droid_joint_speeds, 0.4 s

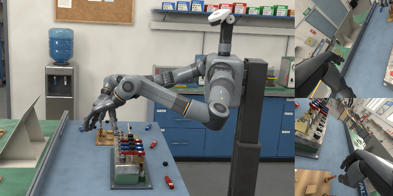R joints 58 24 -46 66 74 -61 -37, 686 -4 146, 8 -2 -100, 28 96 1, 17, tips 17 31 123, 25 65 125, 6 65 124, -13 40 66. L joints 2 66 16 101 67 -72 -14, 542 540 268, 5 16 -99, -96 26 -1, 96, tips 17 13 122, 29 -106 123, 6 -107 125, -18 -107 121. Torso joints 768. Base. Camera 223 1826 719, 11 -97 -23, -99 -13 5

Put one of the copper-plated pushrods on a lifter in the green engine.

[-0.02, -0.06, -0.02, -0.12, 0.00, 0.06, -0.08, 0.79, 0.000, -0.014, 0.004, 0.000, 0.005, 0.001, 0.000, 0.007, 0.001, 0.000, 0.000, 0.003, 0.01, 0.00, -0.01, -0.02, 0.00, 0.00, -0.01, 0.00, 0.000, 0.000, 0.000, 0.000, 0.000, 0.000, 0.000, 0.000, 0.000, 0.000, 0.000, 0.000, 0.000, 0.000, 0.000, 0.000]
